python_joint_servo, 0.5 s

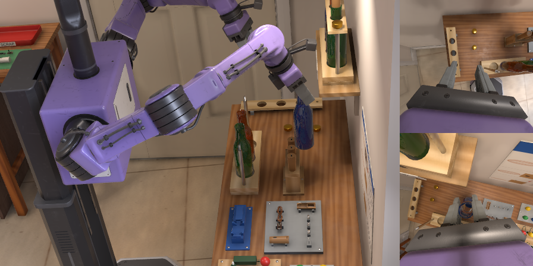R joints 124 16 68 81 84 76 20, 608 -2 302, 43 15 -89, 34 -94 0, 28. L joints -35 94 -129 124 66 92 -8, 471 330 251, 40 -13 -91, -31 -95 0, 44. Torso joints 692. Base. Camera 552 -1442 1288, -13 79 -60, 99 6 -13
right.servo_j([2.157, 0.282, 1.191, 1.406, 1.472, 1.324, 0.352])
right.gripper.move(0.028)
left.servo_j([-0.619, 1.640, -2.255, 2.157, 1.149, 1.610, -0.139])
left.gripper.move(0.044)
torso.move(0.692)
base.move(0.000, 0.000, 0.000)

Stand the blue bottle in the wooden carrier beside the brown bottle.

right.servo_j([2.177, 0.052, 1.259, 1.418, 1.484, 1.309, 0.511])
right.gripper.move(0.000)
left.servo_j([-0.619, 1.638, -2.255, 2.159, 1.148, 1.610, -0.139])
